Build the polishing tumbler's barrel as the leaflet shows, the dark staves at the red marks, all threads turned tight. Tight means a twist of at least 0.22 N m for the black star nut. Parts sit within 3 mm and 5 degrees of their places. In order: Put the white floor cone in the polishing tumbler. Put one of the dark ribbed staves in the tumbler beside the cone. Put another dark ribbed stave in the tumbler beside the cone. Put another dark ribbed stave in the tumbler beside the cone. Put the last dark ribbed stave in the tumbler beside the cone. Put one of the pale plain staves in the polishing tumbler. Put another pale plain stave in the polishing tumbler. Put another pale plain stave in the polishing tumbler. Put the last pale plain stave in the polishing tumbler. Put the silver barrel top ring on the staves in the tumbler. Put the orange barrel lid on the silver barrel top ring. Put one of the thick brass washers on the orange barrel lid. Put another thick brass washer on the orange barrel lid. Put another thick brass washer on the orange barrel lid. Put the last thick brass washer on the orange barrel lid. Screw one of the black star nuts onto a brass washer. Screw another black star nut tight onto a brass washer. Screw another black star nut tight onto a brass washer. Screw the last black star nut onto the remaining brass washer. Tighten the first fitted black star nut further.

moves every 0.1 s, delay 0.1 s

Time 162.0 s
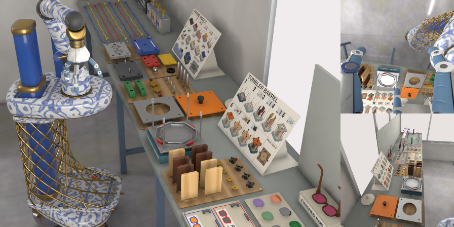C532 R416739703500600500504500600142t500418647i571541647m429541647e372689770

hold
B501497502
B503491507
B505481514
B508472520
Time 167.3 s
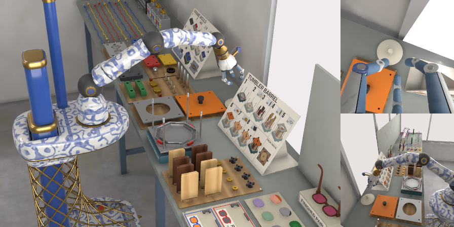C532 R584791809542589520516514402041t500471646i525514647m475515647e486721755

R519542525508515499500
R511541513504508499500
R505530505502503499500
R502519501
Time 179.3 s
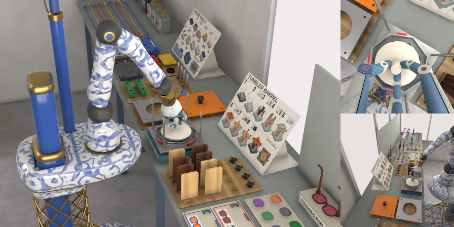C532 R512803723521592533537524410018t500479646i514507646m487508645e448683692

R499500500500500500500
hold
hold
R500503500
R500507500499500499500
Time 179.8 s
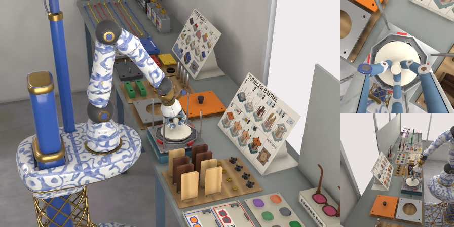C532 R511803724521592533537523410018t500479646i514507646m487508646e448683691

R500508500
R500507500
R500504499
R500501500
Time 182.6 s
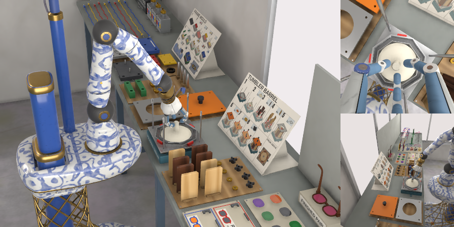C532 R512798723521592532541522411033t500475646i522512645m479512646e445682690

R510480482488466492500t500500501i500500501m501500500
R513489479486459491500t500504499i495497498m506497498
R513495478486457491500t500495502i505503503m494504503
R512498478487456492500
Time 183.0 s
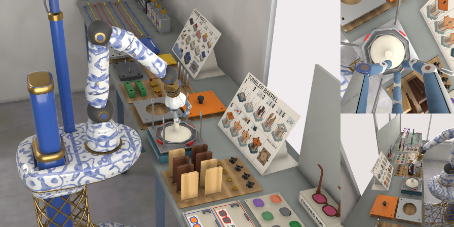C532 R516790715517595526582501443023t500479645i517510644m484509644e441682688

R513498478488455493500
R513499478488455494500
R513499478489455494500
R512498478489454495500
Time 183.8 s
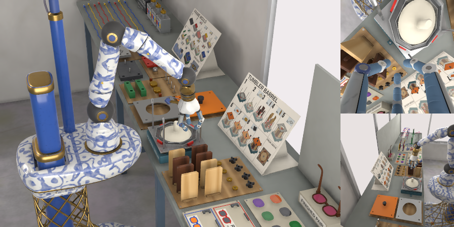C532 R528789695507599512567486573033t500475646i521512646m479512647e453684690

R513498478492454499500
R512500478493454500500
R512502479494455501500
R510509482495461501500
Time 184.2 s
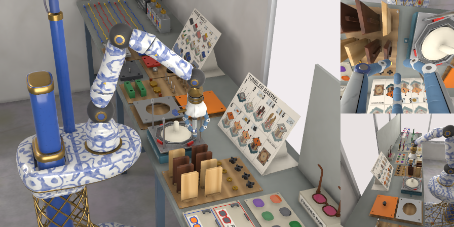C532 R533788686502600504503495600033t500475646i521512646m479513647e461685690

R507515486496471501500
R504516492498483500500
R502514497499493500500
R500508500
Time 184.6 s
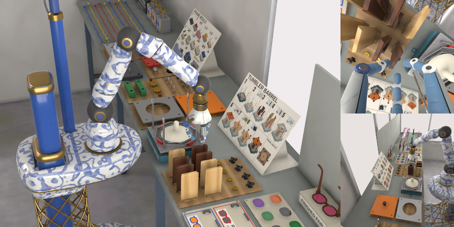C532 R536794680500600501466499594033t500475646i521512646m479513647e468688689

hold
R500500500
R500500500
hold
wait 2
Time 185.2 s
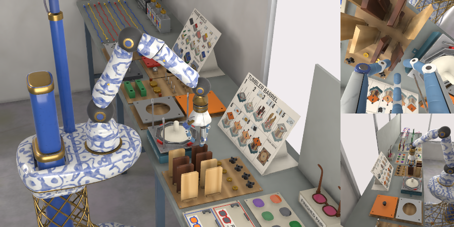C532 R536796680500600500466500594033t500475646i521512646m479513647e469689689

R500504500
R500508500
R500513500
R500516500
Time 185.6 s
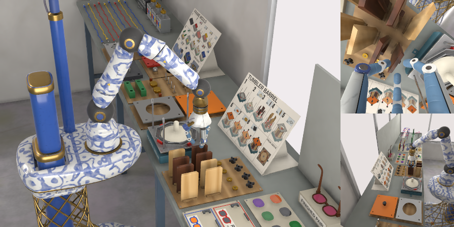C532 R536798680500600500466500594033t500475646i521512646m479513647e470689689

R500514500
R500509500
R499505500
hold
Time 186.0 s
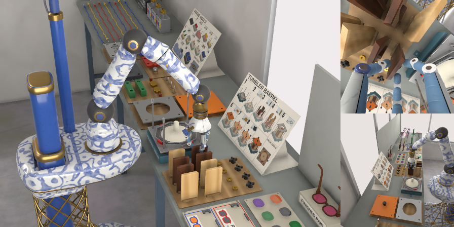C532 R536804680500600500466500594033t500475646i521512646m479513647e473691689

hold
Rt500502500i498499500m502498500
Rt500504500i496498500m504497500
Rt500504500i496498500
Rt500504500i496498500m504498500
Rt500504500i496498500m505498500
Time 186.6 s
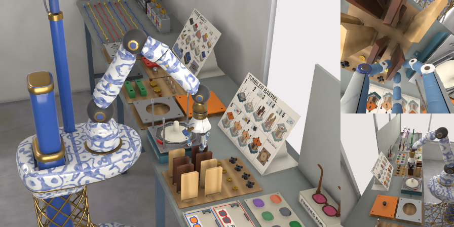C532 R536804680500600500466500594027t500478646i518510647m482510647e473691689

Rt500504500i496498500m504498500
Rt500504500i496498500m505497500
Rt500504500i496497500m505497500
Rt500499500i495497500m500499500
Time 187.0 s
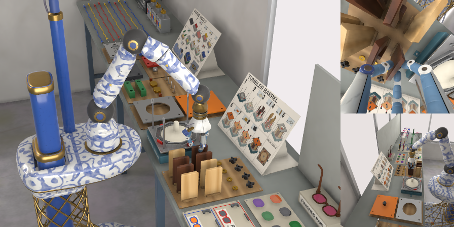C532 R536804680500600500466500594018t500482647i514509647m486508647e473691689

Ri495497500
Ri494496499
Ri494496499
Ri496497499
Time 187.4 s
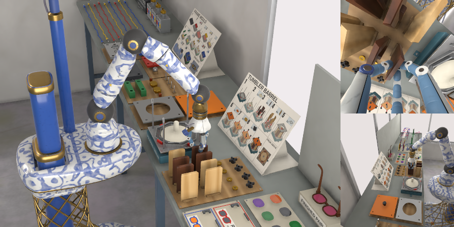C532 R536804680500600500466500594015t500481647i510507648m487508647e473691689

Rt500506498i494496496m507496497
Rt500512495i489492492m513493493
Rt500515493i485490489m517491490
Rt500512494i489491492m511493493
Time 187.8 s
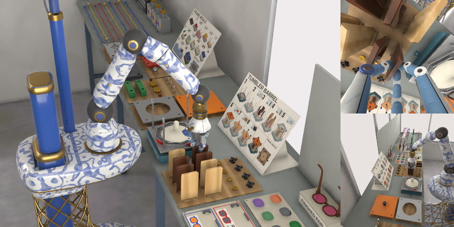C532 R536804681500600500466500594010t500482647i507505646m489506646e473691689

Rt500510495i492492494m509495495
hold
R501500500
Rt500510496m508494495
R500499500
R500494500
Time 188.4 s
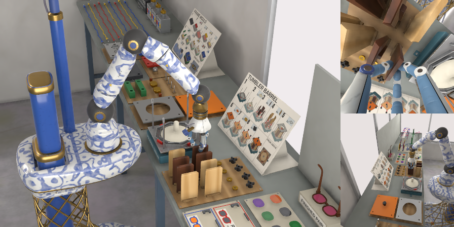C532 R536804681500600500466500594010t500482646i507505646m489506646e473691689

R500487500500501500500
R499475502500503500500
R497464505500506500500
R492457513500516500500t500511494i491490493m509493494
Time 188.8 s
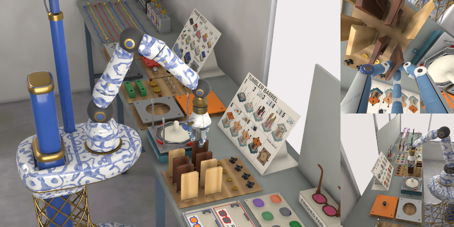C532 R536793682500600500471500596010t500482647i507505646m489506646e467688690

R487457521500528500500t500513494i490489492m511492493
R483465528500537501500t500514493i488488491m512491492
R480475532500543501500
R480482533500545501500m512490492
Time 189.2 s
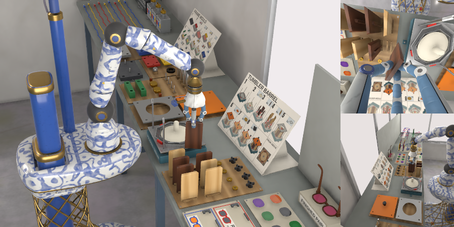C532 R529779691500600500515500599009t500482646i507505646m489506646e456684691

R480485534501545500500i489488491
R479487534501546500500
R479487534501545501500
R479487534501546501500
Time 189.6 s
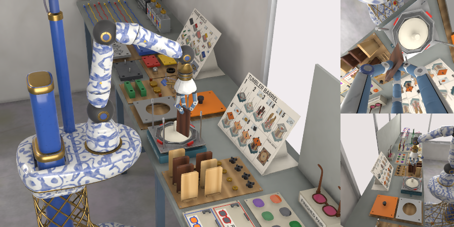C532 R520772706501600500575500566009t500482646i507505646m490506646e446682690

R480487534500545501500
R479487534500546501500
R480488534501546500500
R480492534501546500500
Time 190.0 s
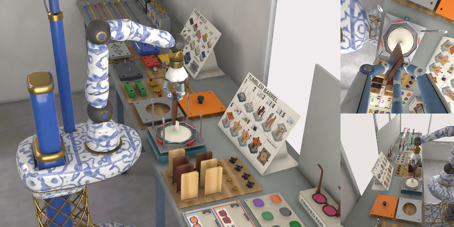C532 R510767720500600499600500503009t500482646i507505646m490506646e439682689

R480498533501544501500
R481511531501542501500i490487491m511490492
R483523528501538500500
R489532519500526500500
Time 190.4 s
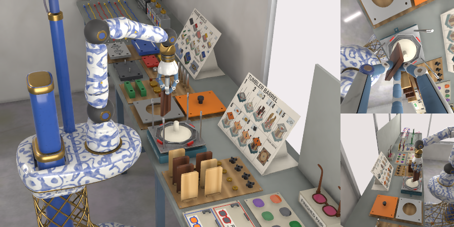C532 R501769734500600500581500441009t500482646i507505646m490505646e438682690

R494535510501514500500
R497527504501506500500
R499516501
R500508500
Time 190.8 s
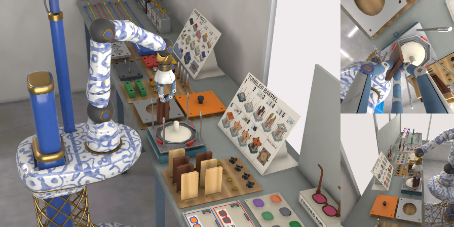C532 R498782739500600500568500426009t500482646i507505646m490505646e442682693

Rt500512494i493489494m507492495
R500500499t500511495i494490495m506493496
Rt500512494i493489494m507492495
Rt500515493i491488493m509490494
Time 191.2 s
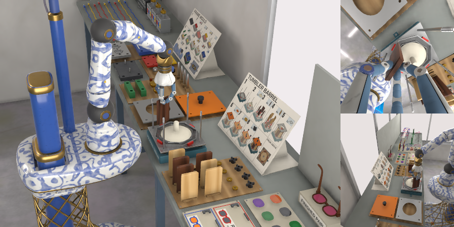C532 R498783739500600500568500426010t500482646i507505646m490505646e443682694

Rt500516492i491487492m510490493
Rt500515493
R500500500m509490493
hold
R501502500499501500500
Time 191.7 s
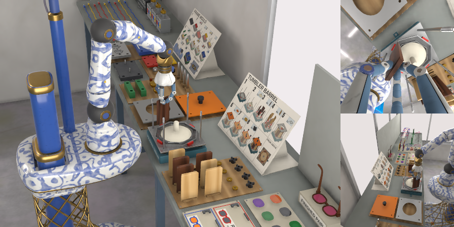C532 R499783738500600500568500426009t500482646i507504646m490505646e443682694

R502505500498501500500
R503507501497501499500
R503507501497501499500
R501507500
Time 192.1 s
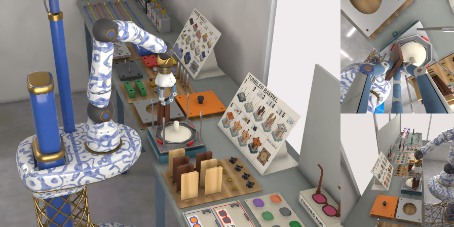C532 R499786739500600497567498425009t500482646i507504646m490505646e445682695

R500508500
R500508500
R500506500
R500503500
